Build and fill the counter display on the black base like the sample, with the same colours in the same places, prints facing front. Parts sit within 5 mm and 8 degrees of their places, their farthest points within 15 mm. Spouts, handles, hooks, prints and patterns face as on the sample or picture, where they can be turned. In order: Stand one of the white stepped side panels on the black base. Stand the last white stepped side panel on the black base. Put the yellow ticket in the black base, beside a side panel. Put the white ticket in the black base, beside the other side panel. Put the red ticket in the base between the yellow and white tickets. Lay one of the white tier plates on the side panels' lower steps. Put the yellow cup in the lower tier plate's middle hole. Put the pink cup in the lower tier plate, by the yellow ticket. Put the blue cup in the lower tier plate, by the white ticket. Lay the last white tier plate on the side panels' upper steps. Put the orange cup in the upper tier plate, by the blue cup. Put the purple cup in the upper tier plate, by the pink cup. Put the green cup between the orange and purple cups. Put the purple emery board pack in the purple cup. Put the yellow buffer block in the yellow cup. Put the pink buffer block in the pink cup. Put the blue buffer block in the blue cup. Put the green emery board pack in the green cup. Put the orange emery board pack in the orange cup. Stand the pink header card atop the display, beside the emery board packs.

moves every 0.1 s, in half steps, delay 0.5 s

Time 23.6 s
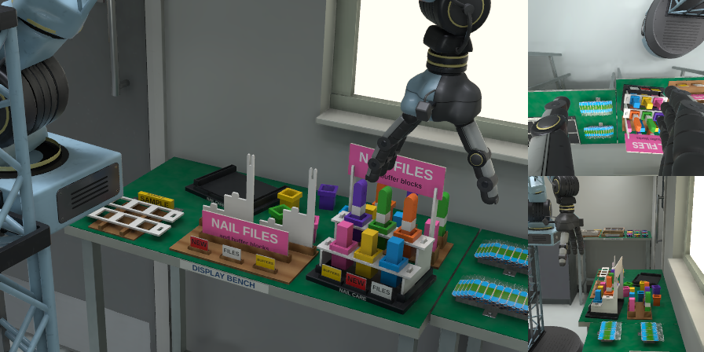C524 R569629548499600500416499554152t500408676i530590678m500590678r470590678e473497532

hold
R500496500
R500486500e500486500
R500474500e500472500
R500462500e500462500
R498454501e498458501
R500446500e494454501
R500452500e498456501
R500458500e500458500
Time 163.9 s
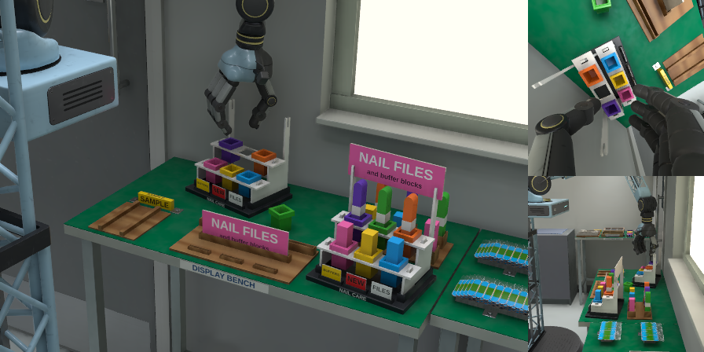C524 R491657683489599506404492472051t500462676i530536678m500536678r470536678e413510667

R529516452498536501500
R529518454497536499500
R528522454496536500500
R528522456496536502500
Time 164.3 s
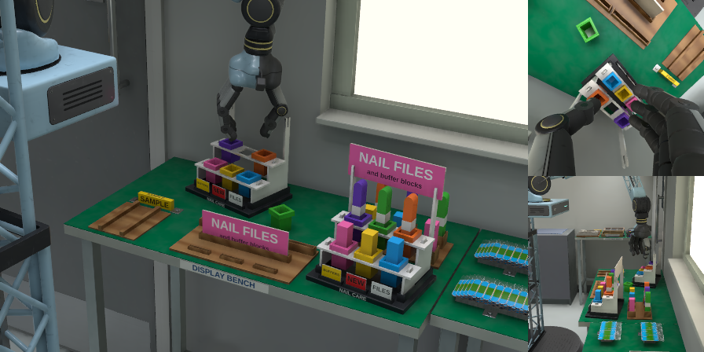C524 R497658672492599506400492500051t500462676i530536678m500536678r470536678e417510667

R528526456498538501500
R527530457498538501500
R524532461498536501500
R524534461498536501500e531536506
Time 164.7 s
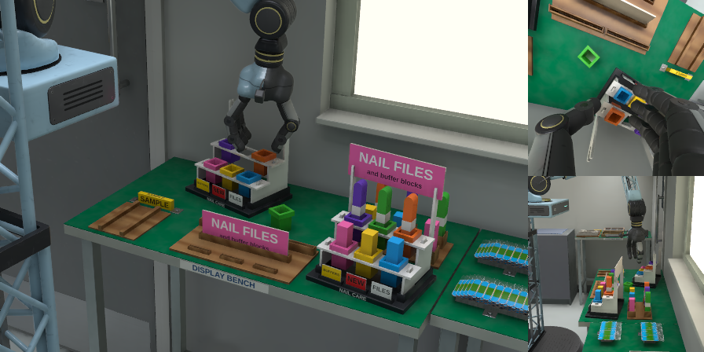C524 R503662662493600507404492528051t500462676i530536678m500536678r470536678e424514667

R522540461498536501500e529540506
R520542467498536501500e532536503
R516544473498536501500
R512542479498532501500
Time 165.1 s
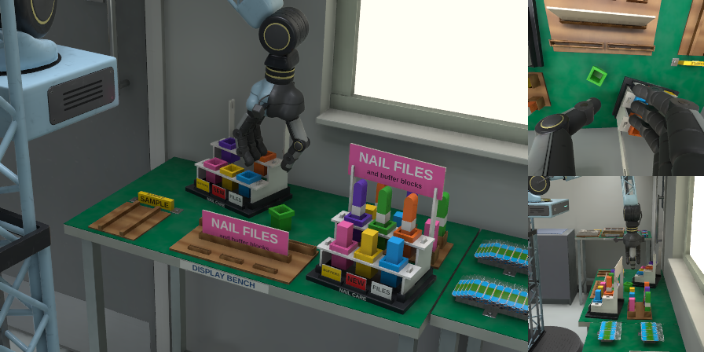C524 R509668653494600507416491554051t500462676i530536678m500536678r470536678e431519668

R506534489498524501500
R503522497498516501500
R501510497
R501502497500502500500
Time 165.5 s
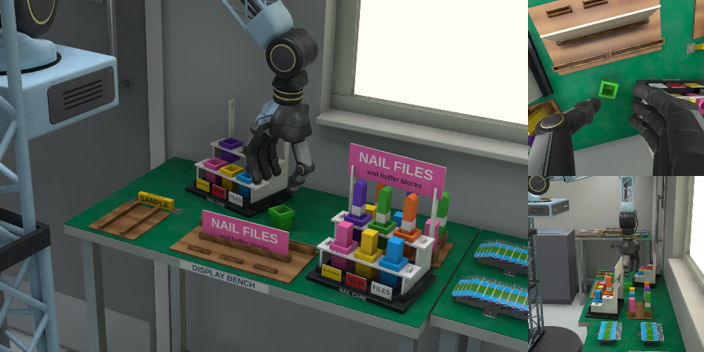C524 R513677645495600507434491575051t500462676i530536678m500536678r470536678e438527668

R500500500
hold
hold
R500508500
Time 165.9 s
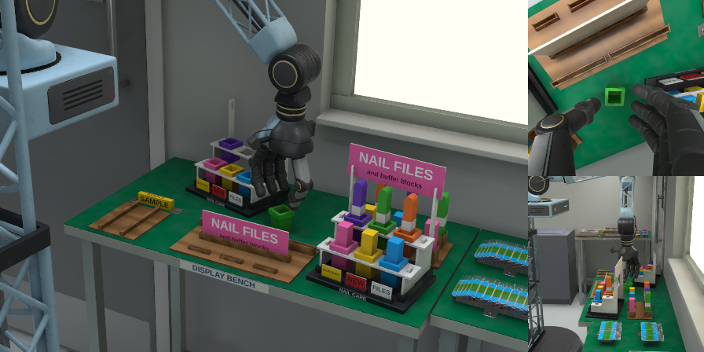C524 R514682644495600506444492583051t500462676i530536678m500536678r470536678e441531669

R500518500
R500528500502500499500
R498534501
R498528501
R500518500t500502500i500498500m500499500r500498500
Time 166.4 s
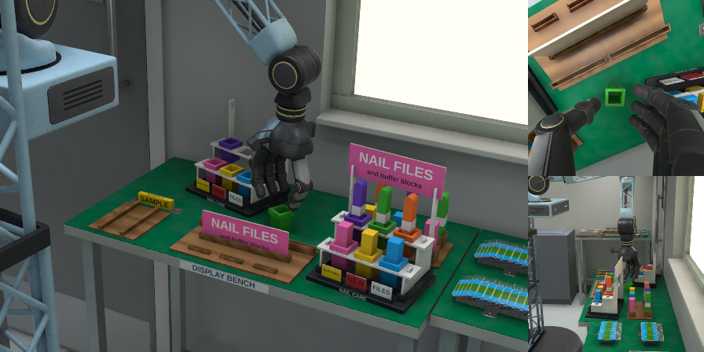C524 R514682644495600507445492583051t500462676i530536678m500536678r470536678e441532669

R500508500t500505500i500495500m500495500r500495500
R499506498m500492500r500495500
R500502500t500506500i500495500m500495500r500495500
Rt500506500i500495500m500495500r500495500
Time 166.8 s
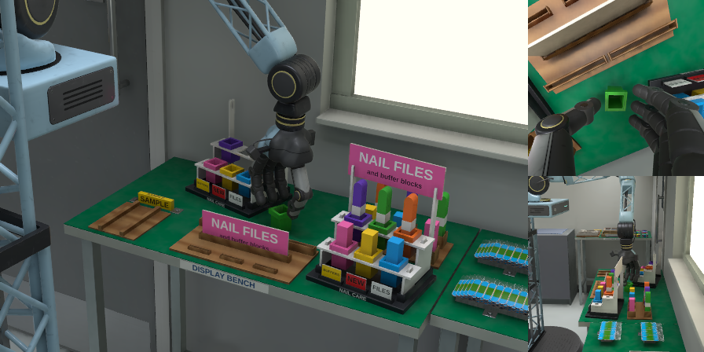C524 R514689644495600507445492583051t500462676i530536678m500536678r470536678e443536669

Rt500505500i500495500m500496500r500495500
Rt500503499i500499500m500498500r500499500
Rt500505498i500499499m500496499r500499499
Rt500508497i500499499m500495498r500498499
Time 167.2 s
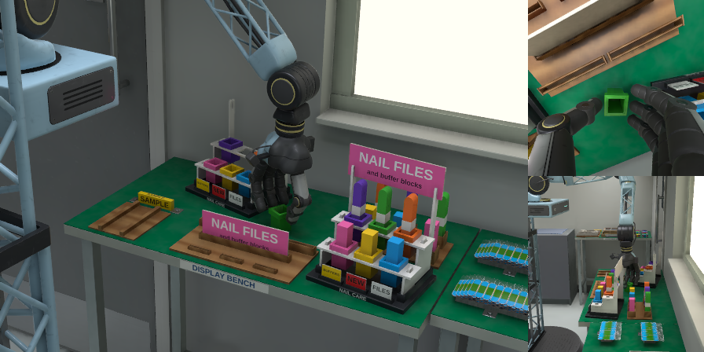C524 R514691644496600507445491583042t500466676i530532678m500531678r470531678e444537669

Ri500498499
Rt500508498i500497499m500492498r500497499
R500498500t500506499i500498500
R500488500500502500500
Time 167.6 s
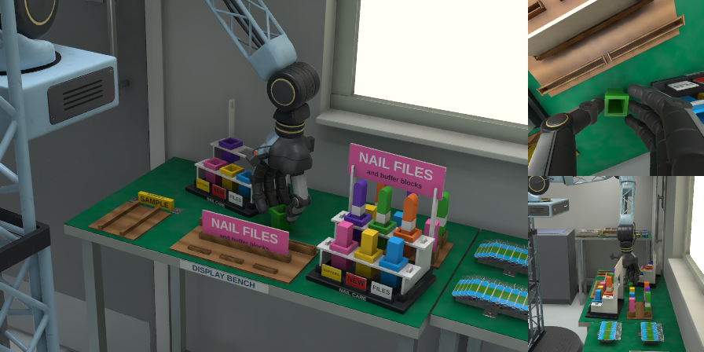C524 R514691644496600507445491583038t500469676i530528678m500530678r470527678e444537669

R498474501498506501500m500491498
R495454504498516501500i500499500r500499500e479466498
R493440510498526501500e471456498
R489434514496532502500e464452499
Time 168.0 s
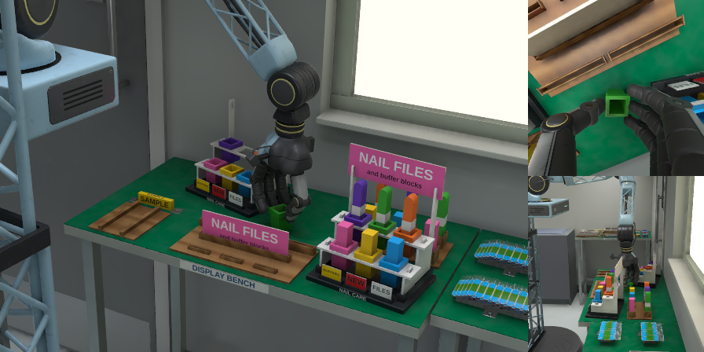C524 R514691644496600507445491583036t500472675i530525677m500531678r470525677e444537669

R485434520496534502500e457448498
R479434527496536502500e453452497
R476436529496536502500e448456497
R475438533496534502500e450462496
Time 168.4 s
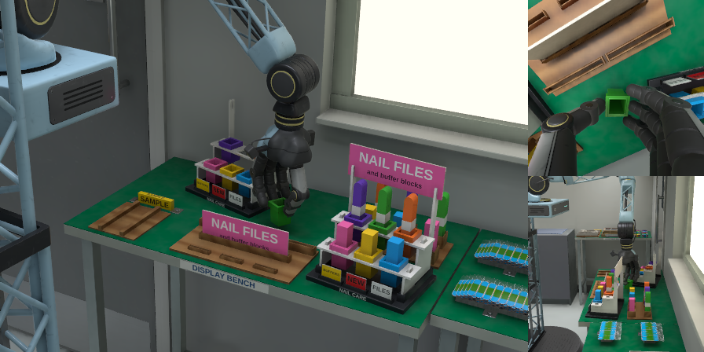C524 R514683645496600507452492587036t500471675i530525677m500531678r470524677e440530669

R476444539497534503500
R478448543497536503500
R478450549497536503500
R478456554499534503500
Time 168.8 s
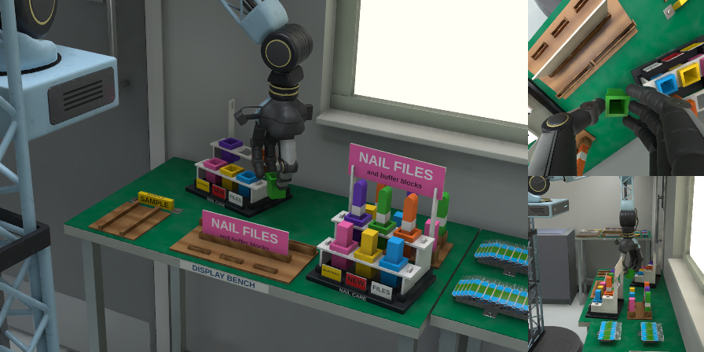C524 R510669649497600506477494597036t500471675i530525677m500531678r470524677e429519668

R480462557499534503500
R479472560497534503500
R479480565497534503500
R480492568499534503500
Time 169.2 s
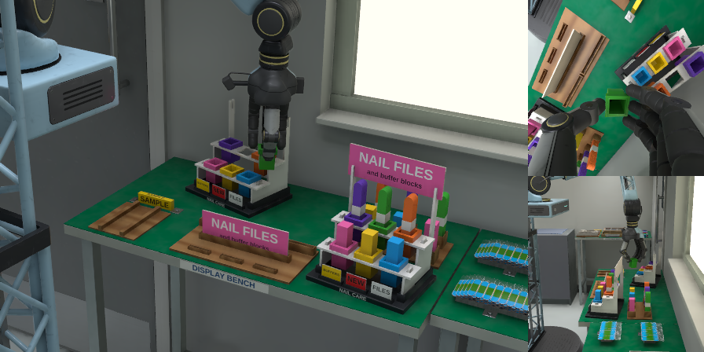C524 R505657658496600505503496600036t500471675i530525677m500531678r470524677e418512667

R480506568499534503500
R483520565499534503500
R485532559502534504500
R488540547502532504500
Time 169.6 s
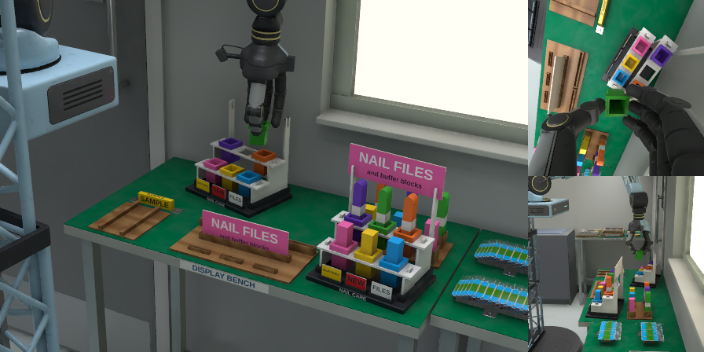C524 R500649671496600504529497596036t500471675i530525677m500531678r470524677e409512668

R493544532501528502500
R497536517501520502500t500506498i500499500m500490498r500499500
R499524507501512502500
R500512500503506501500
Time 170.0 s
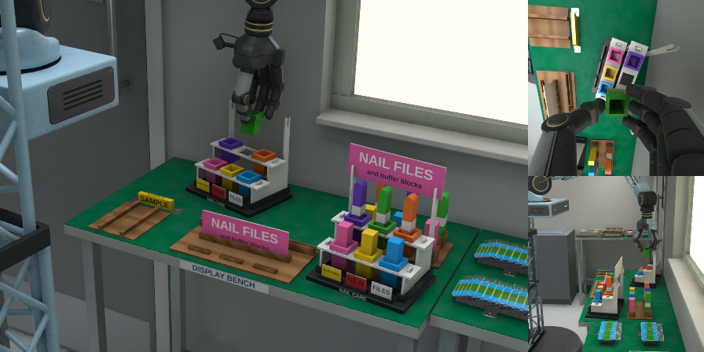C524 R496652685495600504552499585036t500471675i530525677m500531678r470524677e405518671

hold
hold
R500498500
hold
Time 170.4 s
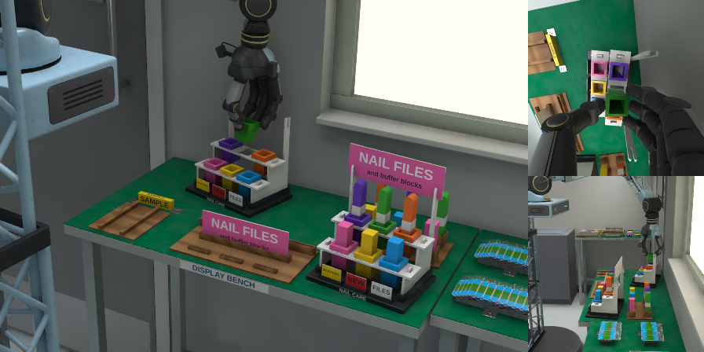C524 R495660692494600505567501574036t500471675i530524677m500530678r470523677e405525673

hold
R499504498501500497500
R499510498
R497510499501500497500
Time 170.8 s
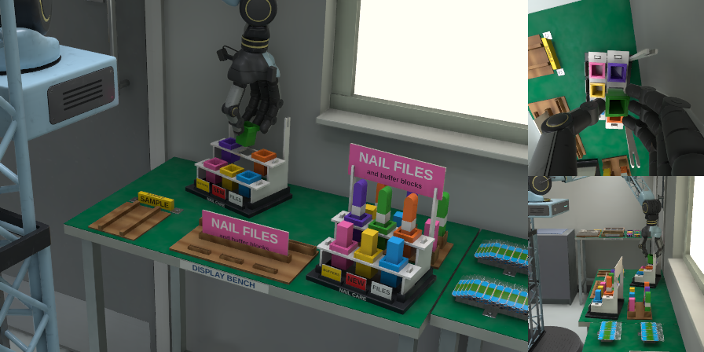C524 R495661692494600506568500573036t500471675i530524677m500530678r470523677e406525673

R499510498503500497500
R501512497
R504512498
R509512500
R509510500
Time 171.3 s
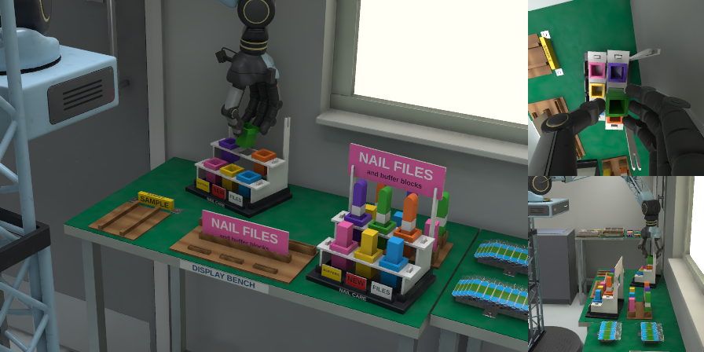C524 R495662691495600507568498573036t500471675i530524677m500530678r470523677e405525673

R506508499
R500510500499500498500
R494516501500500489500
R489522500501500482500
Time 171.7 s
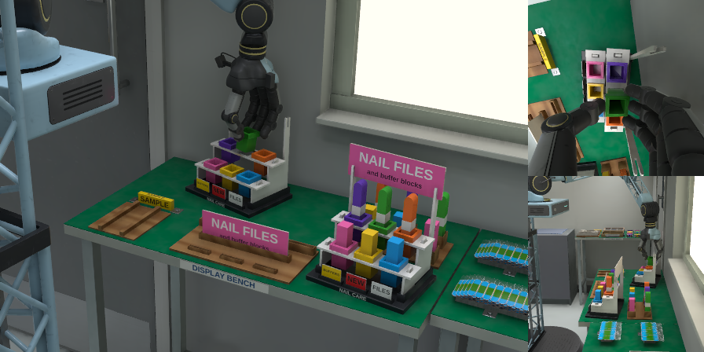C524 R495665691496600508568497573036t500471675i530524677m500530678r470523677e406527673

R488526499501500482500e453524504
R493530499501500488500e467526504
R498526501501500493500
R497522499m500489497
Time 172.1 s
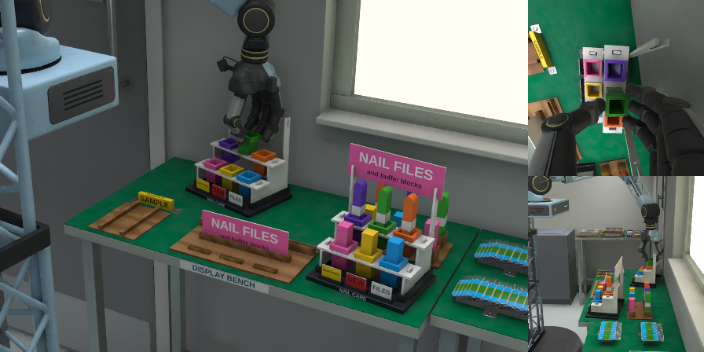C524 R496668691499600507568495573036t500471675i530524677m500530678r470523677e404529674

hold
Rt500509498m500493499
R498518496
hold
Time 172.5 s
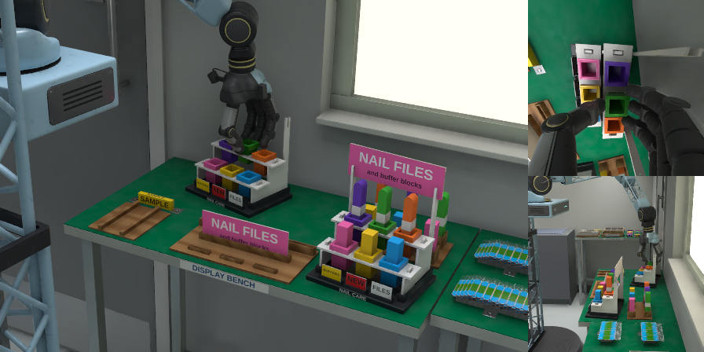C524 R495672692509599508567488573036t500471675i530524677m500530678r470522675e397533674

R499516498
R499506498
R499496498
R500482500499500503500
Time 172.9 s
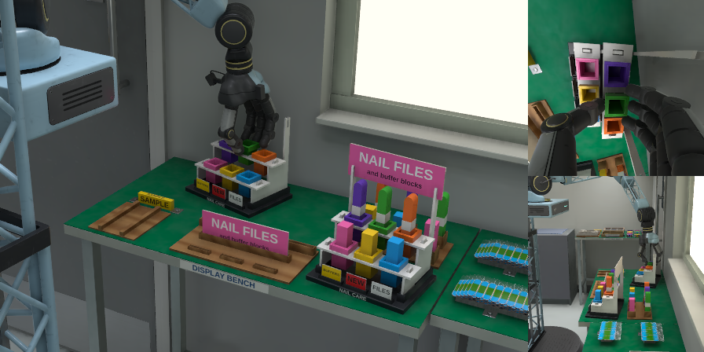C524 R495672692511599508567486573036t500471675i530524677m500530679r470522675e396533674

R502470499
R500462500500500500500t500505499
R501464502t500504499i500501500m500492498r500501501
R501470502502500499500
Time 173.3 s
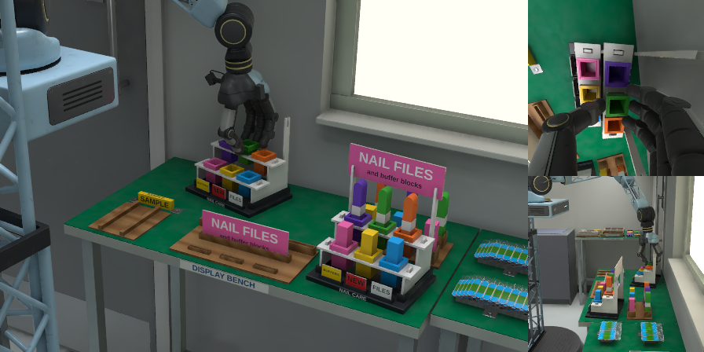C524 R494672691510599508567487573036t500472675i530524677m500532679r470523676e396533674

R500476500t500503499
R500484500m500493498r500501500
Ri500501500
R502500499t500503499
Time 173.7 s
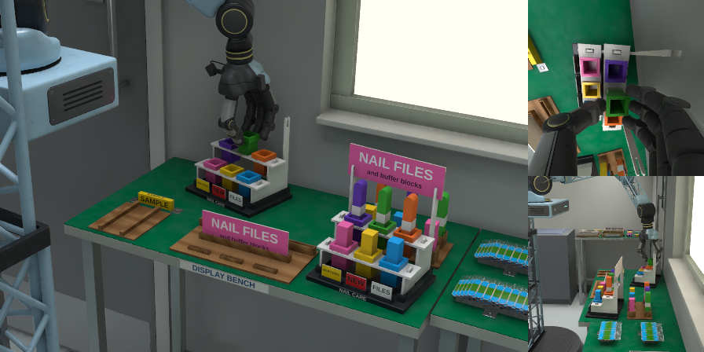C524 R495665692511599508567487573036t500472675i530524677m500532679r470523677e394528673

Rt500504499
Rt500506498i500499500m500492498
Rt500507498r500499500
R500502500499500503500
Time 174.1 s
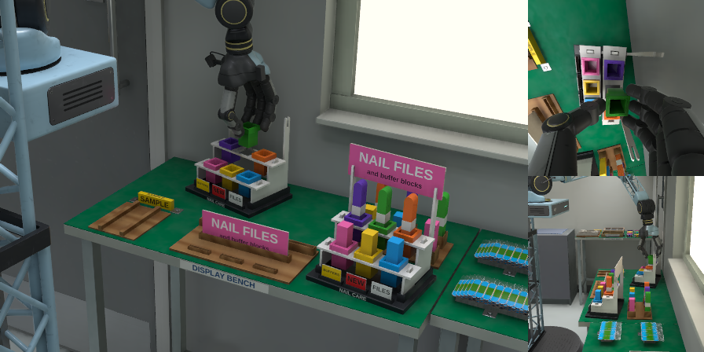C524 R495661692511599509567486573037t500472676i530525677m500531679r470524677e394525672

R500502500499500507500i500499500m500491498
R502504499499500512500r500499500
R502504499498502514500
R502504499496502515500m500492498
R502504499498502514500t500506499
